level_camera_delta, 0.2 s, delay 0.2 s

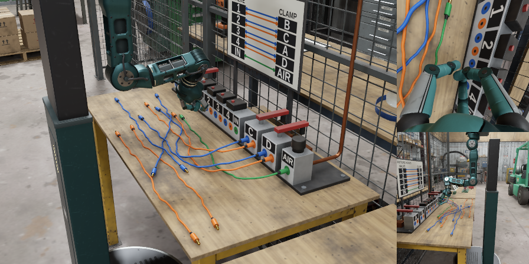R -8 685 1622, 28 80 54, 91 -40 13, 10, tips 0 -14 153, -10 -6 133, -12 7 152. Base. Camera 1605, -1 44 90, 100 2 0

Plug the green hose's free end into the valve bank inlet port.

R463517548502465502499i501501501m500501499 B500500500
